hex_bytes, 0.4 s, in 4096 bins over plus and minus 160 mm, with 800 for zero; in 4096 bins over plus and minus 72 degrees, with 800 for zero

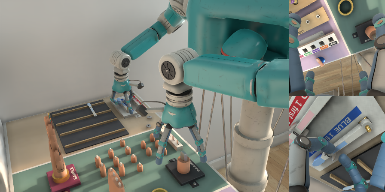R -123 641 1139, -3 100 8, -90 0 -44, 13, tips 0 -13 111, 95 0 110, 0 13 111, -95 0 110. L 66 455 584, 0 100 0, -72 0 69, 126, tips 0 73 123, 73 0 123, 0 -73 123, -73 0 123. Base. Camera 666, -2 47 88, 100 4 0

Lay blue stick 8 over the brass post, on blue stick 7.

72BA6B731803836817E338008008008068007F0800800800800800800800800800800800800000800800800800800800800800800800800800800800800
